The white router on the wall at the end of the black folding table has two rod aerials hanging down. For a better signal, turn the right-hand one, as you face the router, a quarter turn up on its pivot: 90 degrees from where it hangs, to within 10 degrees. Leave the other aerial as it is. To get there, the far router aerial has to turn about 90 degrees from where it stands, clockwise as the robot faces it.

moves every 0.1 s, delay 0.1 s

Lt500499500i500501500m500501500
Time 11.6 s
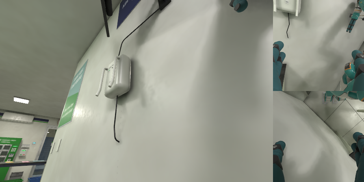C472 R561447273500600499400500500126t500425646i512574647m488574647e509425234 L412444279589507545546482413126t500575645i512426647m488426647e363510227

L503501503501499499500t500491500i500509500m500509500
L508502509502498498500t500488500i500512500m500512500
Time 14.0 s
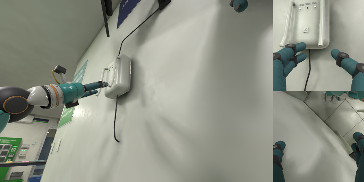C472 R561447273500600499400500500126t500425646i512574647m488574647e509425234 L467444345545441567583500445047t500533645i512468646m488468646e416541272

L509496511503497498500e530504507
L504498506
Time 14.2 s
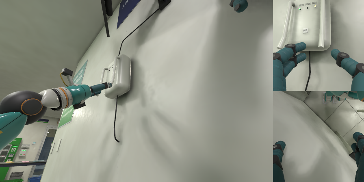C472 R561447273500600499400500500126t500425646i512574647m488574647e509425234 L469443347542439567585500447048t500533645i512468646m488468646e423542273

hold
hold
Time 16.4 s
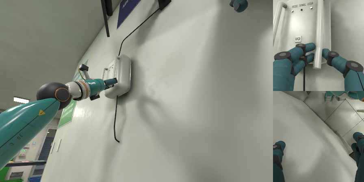C472 R561447273500600499400500500126t500425646i512574647m488574647e509425234 L475433353543439567584500446009t500513646i512485647m488490647e430533281

Lm500505500
Lt500497499i500503499m500501499
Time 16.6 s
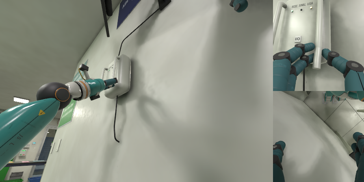C472 R561447273500600499400500500126t500425646i512574647m488574647e509425234 L475433353543439567584500446008t500514646i512485647m488493647e430533281

L497499497499500501500t500492497i500507498m500504498
L493498494498500503500t500487495i500510496m500506496
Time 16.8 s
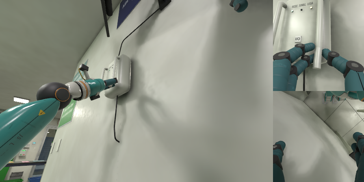C472 R561447273500600499400500500126t500425646i512574647m488574647e509425234 L475433353543439567584500446006t500513645i512486647m488494646e429533281

L489496490497501505500t500488495i500511496m500507497
L486495488497501507500
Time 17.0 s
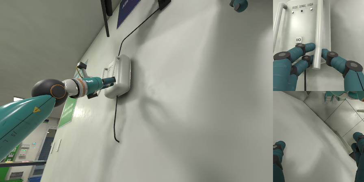C472 R561447273500600499400500500126t500425646i512574647m488574647e509425234 L473432351545442568584502446002t500511644i512486646m488498644e425531281

L483492486496500508500i500511496m500503499
L481489485494500509500i500512496m500501500
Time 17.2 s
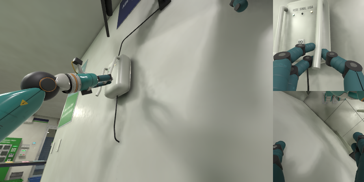C472 R561447273500600499400500500126t500425646i512574647m488574647e509425234 L470431348549447569584505445001t500511644i512486646m488500643e418528281

L478485482493501511500i500511496m500502499
L475480480493501513500
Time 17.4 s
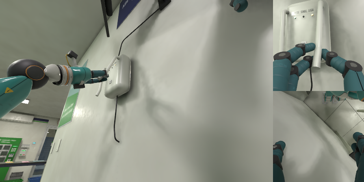C472 R561447273500600499400500500126t500425646i512574647m488574647e509425234 L465429344553455572583509445000t500510644i512487646m488500644e409523280

L475474479492502514500
L476469480490503514500
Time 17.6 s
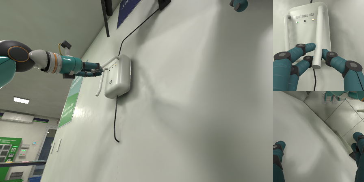C472 R561447273500600499400500500126t500425646i512574647m488574647e509425234 L461424340558465573581514443000t500510644i512487646m488500643e399513279

L477464481489503515500e471438494
L480462483490503515500
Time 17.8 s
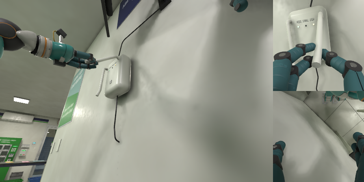C472 R561447273500600499400500500126t500425646i512574647m488574647e509425234 L456417336563477574578519440000t500510644i512487646m488500643e393499278

L484462487490503514500
L487463490490503513500t500493497m500501499
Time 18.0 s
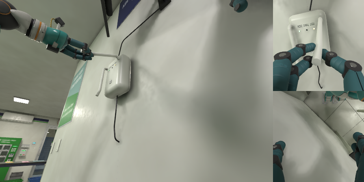C472 R561447273500600499400500500126t500425646i512574647m488574647e509425234 L452410333566490574574523437000t500509644i512487646m488500643e390486276

L491466492491503511500t500494498i500509497m500499500
L495470494493503509500t500493497m500501499
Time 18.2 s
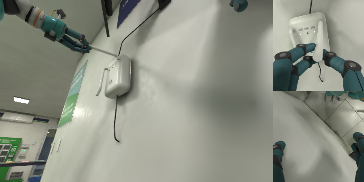C472 R561447273500600499400500500126t500425646i512574647m488574647e509425234 L450403331568501573571524433000t500507643i512489646m488499643e392474275

L497474496494502507500t500493497m500503499
L498478497495501506500
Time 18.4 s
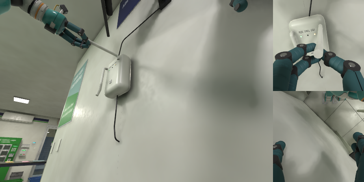C472 R561447273500600499400500500126t500425646i512574647m488574647e509425234 L450397331569508571568525431000t500506643i512489646m488498644e394465275

L500483498496501505500t500493497i500509497m500505499
L501486498497501504500
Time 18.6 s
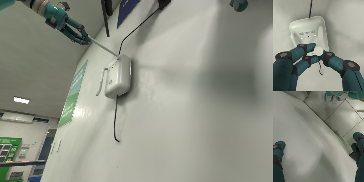C472 R561447273500600499400500500126t500425646i512574647m488574647e509425234 L449394331570514571566525430000t500505643i512489646m488498644e397458274

L502492499
Lt500494497i500509496m500506498
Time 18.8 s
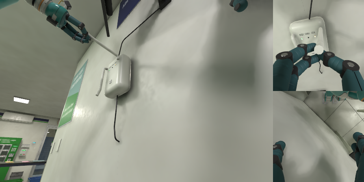C472 R561447273500600499400500500126t500425646i512574647m488574647e509425234 L449392330570516570566526429000t500504643i512489646m488498645e398455273

L502499499t500494497
hold
hold
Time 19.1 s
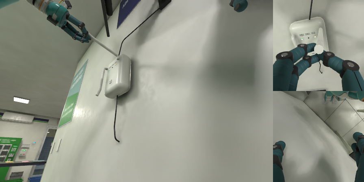C472 R561447273500600499400500500126t500425646i512574647m488574647e509425234 L449392331569516570566526429000t500504643i512490646m488498645e399455273

L502500498t500502500i500502498m500498500
L501499497t500519503i500486501m500480503
L501499497t500528503i500475500m500472502
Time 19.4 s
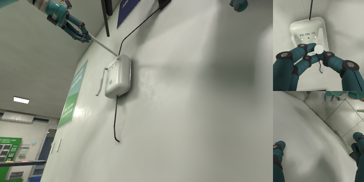C472 R561447273500600499400500500126t500425646i512574647m488574647e509425234 L449392330569516570566526429000t500506643i512489646m488497645e398455273

L500500498t500531502i500476500m500468501
L499501501i500482500
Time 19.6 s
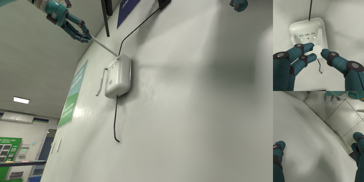C472 R561447273500600499400500500126t500425646i512574647m488574647e509425234 L449391330570516570566526429030t500524646i512475647m488479647e398455273

L498500500
L495498496m500495500
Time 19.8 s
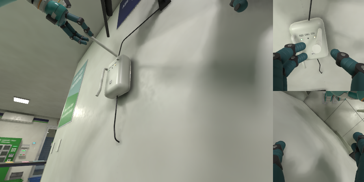C472 R561447273500600499400500500126t500425646i512574647m488574647e509425234 L449391330570516570566526429055t500537646i512464647m488466647e398455273

L491496491i500499500
L484495484501500499500
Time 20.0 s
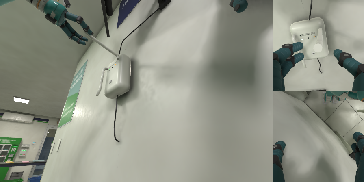C472 R561447273500600499400500500126t500425646i512574647m488574647e509425234 L448391328570516570566526429059t500539645i512462647m488463647e397454272

L477496478502500497500
L471500473504500496500
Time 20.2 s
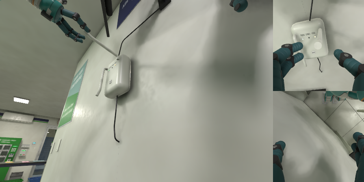C472 R561447273500600499400500500126t500425646i512574647m488574647e509425234 L444390325570514570566526429059t500539645i512462647m488463647e393455270

L467506471506500494500e475525490
L470514473507501492500
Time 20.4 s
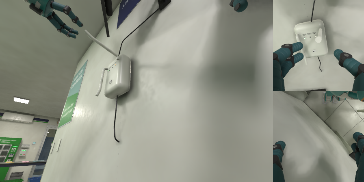C472 R561447273500600499400500500126t500425646i512574647m488574647e509425234 L437390319570509571567526430059t500539645i512462647m488463647e388461268

L476521478507501492500
L484521484506500494500
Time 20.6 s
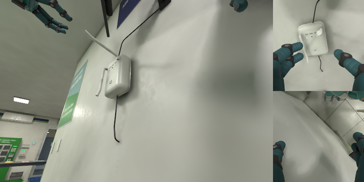C472 R561447273500600499400500500126t500425646i512574647m488574647e509425234 L431394313571501571568525431059t500539645i512462647m488463647e382470266

L490517490505500495500
L496509495503500497500
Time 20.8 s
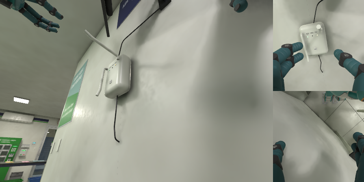C472 R561447273500600499400500500126t500425646i512574647m488574647e509425234 L427398310570494571570525433059t500539645i512462647m488463647e380477264

hold
hold
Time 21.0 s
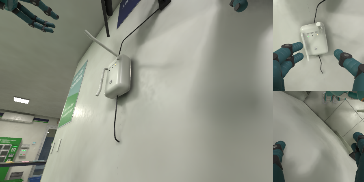C472 R561447273500600499400500500126t500425646i512574647m488574647e509425234 L426399309570492571570525434059t500539645i512462647m488463647e379478264

L500501500500501500500
L500501500
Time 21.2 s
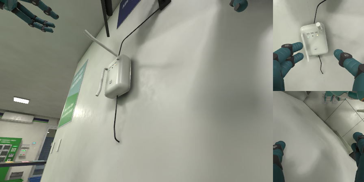C472 R561447273500600499400500500126t500425646i512574647m488574647e509425234 L427399309570492571570525433059t500539645i512462647m488463647e379479264

hold
hold
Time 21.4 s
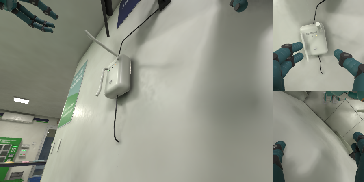C472 R561447273500600499400500500126t500425646i512574647m488574647e509425234 L427399309571491570570525433059t500539645i512462647m488463647e379479264

hold
hold
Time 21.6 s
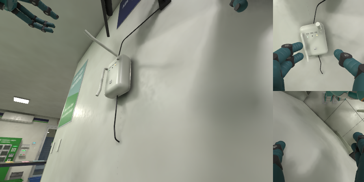C472 R561447273500600499400500500126t500425646i512574647m488574647e509425234 L427399309571491570570525433059t500539645i512462647m488463647e379479264

hold
hold
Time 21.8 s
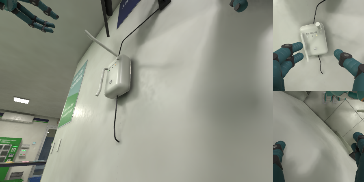C472 R561447273500600499400500500126t500425646i512574647m488574647e509425234 L427399309571492570570525433059t500539645i512462647m488463647e379479265

hold
hold
